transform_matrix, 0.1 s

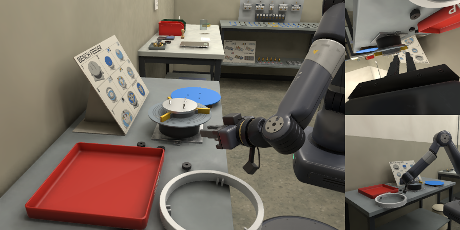R 408 338 112, 84 -40 -37, 41 91 -5, 20. Camera 216 1001 479, 37 -83 -42, -91 -42 1
matrix: -0.356 0.406 0.842 0.408 0.103 0.912 -0.396 0.338 -0.929 -0.054 -0.367 0.112; gripper: 0.020

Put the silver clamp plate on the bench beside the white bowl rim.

matrix: -0.369 0.269 0.890 0.421 -0.246 0.895 -0.372 0.307 -0.896 -0.356 -0.264 0.113
